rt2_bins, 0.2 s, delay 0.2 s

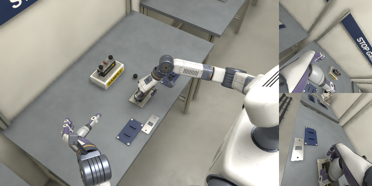R 551 -220 82, 0 1 -100, 56 83 0, 31, tips 16 14 110, 16 78 108, 6 43 75, -10 40 66, -21 40 59. L 554 181 443, 40 -88 -25, -79 -47 39, 96, tips 15 12 123, 21 -106 124, 4 -106 125, -13 -107 122, -28 -104 102. Camera 168 422 1175, 32 -48 -82, -84 -55 0

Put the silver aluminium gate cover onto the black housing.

0 112 144 121 128 128 80 177 129 127 127 128 131 129 128 128 128 128 128 128 128 128 128 128 128 128 128 128 128 0 128 128 128 128 128 128 128 128 128 128 128 128 128 128 128
